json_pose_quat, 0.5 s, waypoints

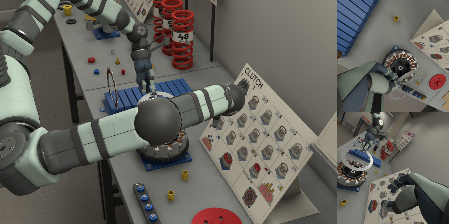R 582 -29 255, -4 25 -97, 51 84 20, 30, tips 13 18 104, 20 60 105, 5 61 105, -8 34 56. L 492 240 192, -5 -96 -29, -2 -29 96, 0, tips 12 -35 104, 20 -43 105, 5 -44 104, -8 -37 47. Base. Camera 99 -1050 1054, 27 78 -57, 94 -33 -1
{"right": {"position": [0.582, -0.029, 0.255], "rotation": [0.052, -0.257, -0.958, -0.117], "gripper": 0.030, "thumb": [0.013, 0.018, 0.104], "index": [0.020, 0.060, 0.105], "middle": [0.005, 0.061, 0.105], "ring": [-0.008, 0.034, 0.056]}, "left": {"position": [0.492, 0.240, 0.192], "rotation": [0.595, 0.803, -0.025, -0.013], "gripper": 0.000, "thumb": [0.012, -0.035, 0.104], "index": [0.020, -0.043, 0.105], "middle": [0.005, -0.044, 0.104], "ring": [-0.008, -0.037, 0.047]}, "base": [0.000, 0.000, 0.000]}

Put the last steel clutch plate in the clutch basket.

{"right": {"position": [0.586, -0.027, 0.253], "rotation": [0.054, -0.257, -0.958, -0.116], "ring": [-0.008, 0.035, 0.055]}, "left": {"position": [0.495, 0.242, 0.189], "rotation": [0.596, 0.802, -0.024, -0.014], "thumb": [0.017, -0.068, 0.085], "index": [0.016, -0.026, 0.096], "middle": [0.004, -0.029, 0.095]}}
